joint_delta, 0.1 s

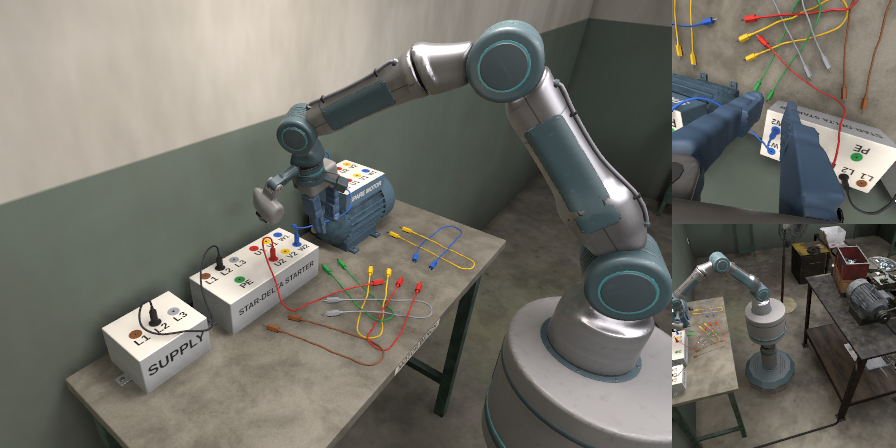R joints -35 34 87 -15 65 28, 539 281 197, 5 -24 -97, -22 94 -25, 27. Torso joints 179. Base. Camera -196 765 731, 70 -50 -52, -56 -83 4

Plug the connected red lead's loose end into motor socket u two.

R506523486479580392500 B500500500
